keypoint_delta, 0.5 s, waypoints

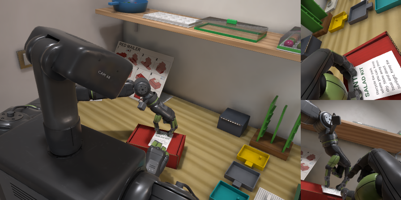R 49 604 688, 15 34 93, 31 -91 28, 11, tips 15 28 124, 16 66 125, 7 43 74, -10 41 66, -21 39 60. L 93 627 821, 1 100 1, -99 0 15, 28, tips 16 -25 124, 23 -68 126, 6 -68 125, -10 -40 66, -21 -39 59. Base. Camera 715, 3 50 87, 100 -6 0

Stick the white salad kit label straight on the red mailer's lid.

R494502516523525480521535483t500500500i500500500m500500500r500500500l500500500 L499513500492499500501500499t502501500i501500500m501495502r500499499l500500500 B500500500
